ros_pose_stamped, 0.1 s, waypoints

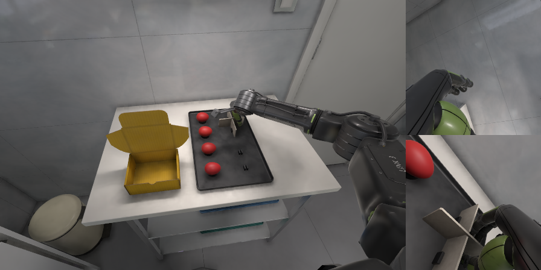R 638 -301 852, 6 -26 -96, 99 -7 8, 22, tips 15 29 125, 24 65 126, 6 65 125, -10 41 60, -22 41 54. L 273 465 1202, 72 -68 11, -68 -67 31, 96, tips 15 12 123, 21 -106 124, 4 -106 125, -13 -107 122, -28 -104 102. Base. Head -13 46. Camera 100 -18 1374, 67 -16 -72, -23 -97 0
right_pose: {position: {x: 0.6384, y: -0.3009, z: 0.8520}, orientation: {x: 0.729, y: 0.671, z: -0.069, w: 0.117}}
right_gripper: {position: 0.0217}
right_thumb: {thumb_x: 0.0146, thumb_y: 0.0288, thumb_z: 0.1245}
right_index: {index_x: 0.0243, index_y: 0.0655, index_z: 0.1256}
right_middle: {middle_x: 0.0064, middle_y: 0.0654, middle_z: 0.1251}
right_ring: {ring_x: -0.0100, ring_y: 0.0408, ring_z: 0.0602}
right_little: {little_x: -0.0220, little_y: 0.0407, little_z: 0.0538}
left_pose: {position: {x: 0.2729, y: 0.4653, z: 1.2015}, orientation: {x: 0.650, y: -0.144, z: 0.641, w: 0.382}}
left_gripper: {position: 0.0960}
left_thumb: {thumb_x: 0.0150, thumb_y: 0.0120, thumb_z: 0.1231}
left_index: {index_x: 0.0211, index_y: -0.1056, index_z: 0.1242}
left_middle: {middle_x: 0.0039, middle_y: -0.1062, middle_z: 0.1253}
left_ring: {ring_x: -0.0126, ring_y: -0.1069, ring_z: 0.1215}
left_little: {little_x: -0.0281, little_y: -0.1044, little_z: 0.1022}
base: {forward: 0.0000, left: 0.0000, turn_left: 0.000}
head: {pan: -0.231, tilt: 0.803}

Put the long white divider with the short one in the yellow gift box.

right_pose: {position: {x: 0.6383, y: -0.3004, z: 0.8527}, orientation: {x: 0.729, y: 0.671, z: -0.069, w: 0.117}}
right_gripper: {position: 0.0227}
right_thumb: {thumb_x: 0.0147, thumb_y: 0.0273, thumb_z: 0.1245}
right_middle: {middle_x: 0.0064, middle_y: 0.0664, middle_z: 0.1251}
right_ring: {ring_x: -0.0100, ring_y: 0.0412, ring_z: 0.0633}
right_little: {little_x: -0.0214, little_y: 0.0396, little_z: 0.0564}
left_pose: {position: {x: 0.2721, y: 0.4648, z: 1.2019}, orientation: {x: 0.649, y: -0.144, z: 0.641, w: 0.382}}
base: {forward: 0.0004, left: -0.0001, turn_left: 0.001}
head: {pan: -0.224, tilt: 0.803}
